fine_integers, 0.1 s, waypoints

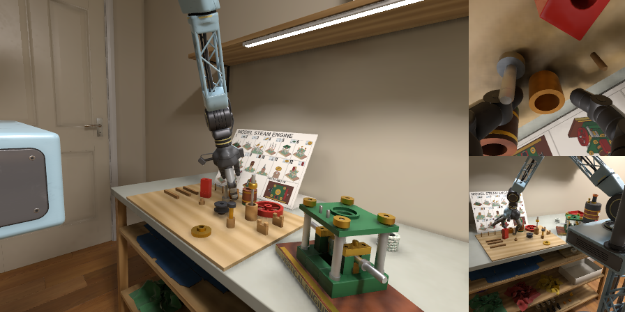R 758 215 843, 27 -7 -96, 68 72 13, 54, tips 0 -40 176, 30 124 157, 0 37 178, -30 124 157. Camera 132 -349 1096, 73 66 -15, 68 -74 5
75771,21530,84325,10742,26542,448,5351,0,-3953,17618,3034,12446,15686,0,3728,17837,-3034,12424,15719

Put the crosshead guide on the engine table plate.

75776,21515,84276,10749,26529,457,4282,0,-3349,17618,3034,12451,15680,0,3122,17837,-3034,12363,15765
